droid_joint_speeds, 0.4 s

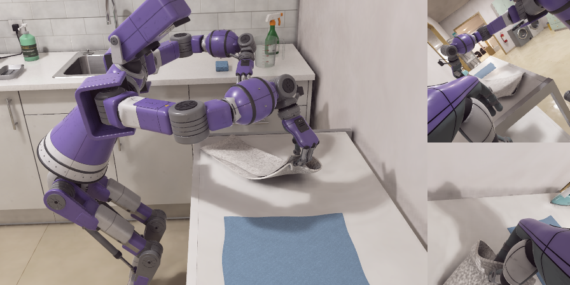R joints 130 47 -91 81 67 -91 88, 631 -297 95, -5 18 -98, 59 -79 -17, 3, tips 15 31 125, 17 49 125, 4 47 125, -13 47 121. L joints 128 62 -92 86 -37 80 102, 490 220 113, -4 -26 -97, 13 96 -26, 45, tips 15 -17 124, 21 -77 125, 4 -77 125, -12 -77 121. Torso joints 339. Camera 376 -1399 712, 0 89 -45, 100 -2 -3

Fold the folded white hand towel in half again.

[0.00, 0.00, 0.00, 0.00, 0.00, 0.00, 0.00, 1.00, 0.000, 0.000, 0.000, 0.000, 0.000, 0.000, 0.000, 0.000, 0.000, 0.000, 0.000, 0.000, 0.00, 0.00, 0.00, 0.00, 0.00, 0.00, 0.00, 0.53, 0.000, 0.000, 0.000, 0.000, 0.000, 0.000, 0.000, 0.000, 0.000, 0.000, 0.000, 0.000, 0.000]
